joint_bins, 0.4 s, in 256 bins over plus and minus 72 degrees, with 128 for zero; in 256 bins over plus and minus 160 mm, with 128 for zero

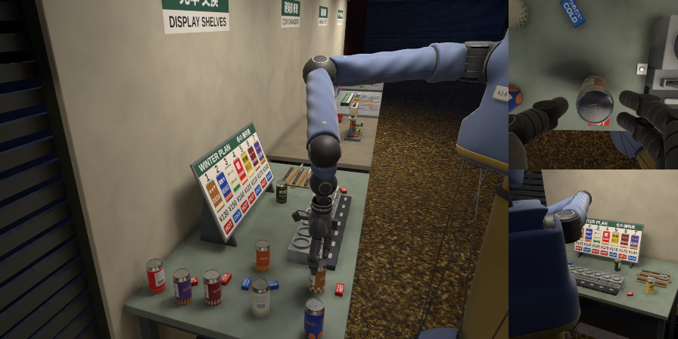R joints 88 22 -111 90 -69 -2 -69, 788 -65 115, 1 0 -100, -68 -73 0, 63, tips 0 -43 177, 15 42 178, -15 42 178. Torso joints 908. Base. Camera 1285 725 797, -32 -87 -38, -94 35 -1

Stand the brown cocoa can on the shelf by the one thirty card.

126 127 127 126 130 127 127 80 128 132 128 128 123 128 128 123 128 128 128 128 128
